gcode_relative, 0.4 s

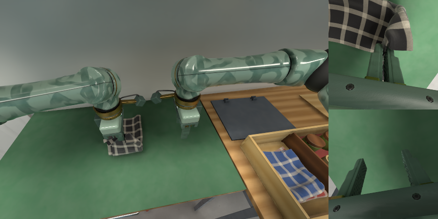R 435 -121 123, 0 0 -100, 100 -1 0, 57. L 445 88 112, 0 1 -100, -100 0 0, 5. Base. Head -10 46. Camera 180 -14 492, 68 -12 -72, -17 -98 0

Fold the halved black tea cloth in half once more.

T2 G91 G1 X32.2 Y-0.1 Z-1.1 A-0.2 B3.5 C0.0 S0.0
